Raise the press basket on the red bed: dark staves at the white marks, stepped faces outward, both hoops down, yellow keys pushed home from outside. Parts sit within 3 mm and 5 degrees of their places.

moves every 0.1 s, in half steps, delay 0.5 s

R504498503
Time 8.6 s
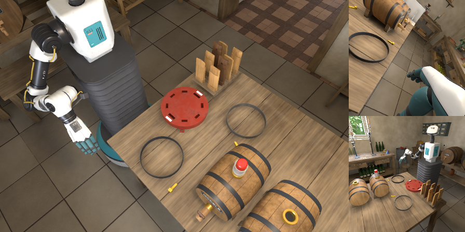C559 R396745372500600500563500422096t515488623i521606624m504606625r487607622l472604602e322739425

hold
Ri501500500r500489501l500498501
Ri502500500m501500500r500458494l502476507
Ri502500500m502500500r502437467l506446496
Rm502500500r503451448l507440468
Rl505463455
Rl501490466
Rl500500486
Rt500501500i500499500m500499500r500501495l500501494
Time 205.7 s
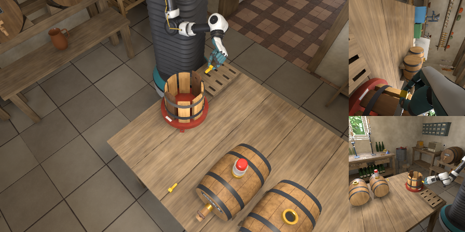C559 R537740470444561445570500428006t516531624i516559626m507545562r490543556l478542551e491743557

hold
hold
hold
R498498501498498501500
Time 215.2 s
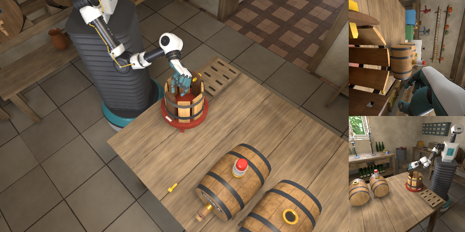C559 R494724418467565431587493451018t515524624i515570626m506544574r490540566l479539560e425736477

B469458523
B470458524
B470459523
B470459523
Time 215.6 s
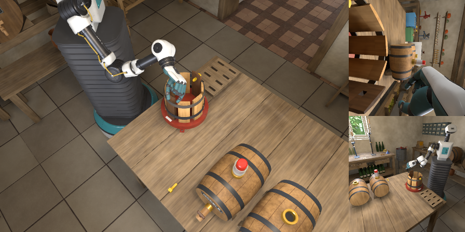C559 R489724409472565429590493458018t515524624i515570626m506544574r490540566l479539560e416736463

B471460522
B471460522
B472461521
B472463521
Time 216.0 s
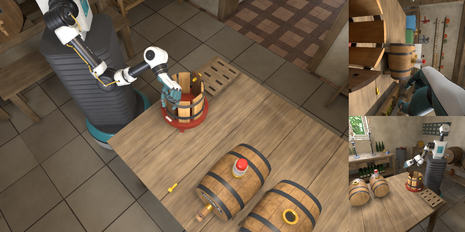C559 R484724399477565428593493464018t515524624i515570626m506544574r490540566l479539560e408736449

B473464520
B473464520
B475465519
B476466519
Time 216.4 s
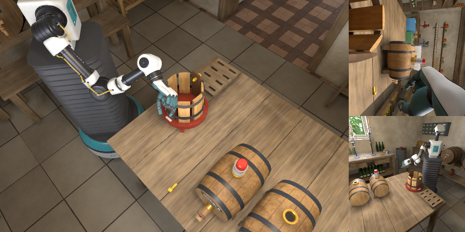C559 R481724390482565426595493470018t515524624i515570626m506544574r490540566l479539560e401736435

B477468518
B477469518
B477470517
B478471516
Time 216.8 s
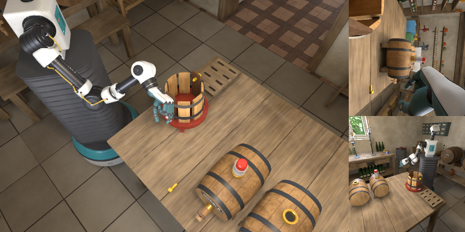C559 R478724382486565425597493476018t515524624i515570626m506544574r490540566l479539560e396736421

B480473515
B482475514
B482476513
B483477513
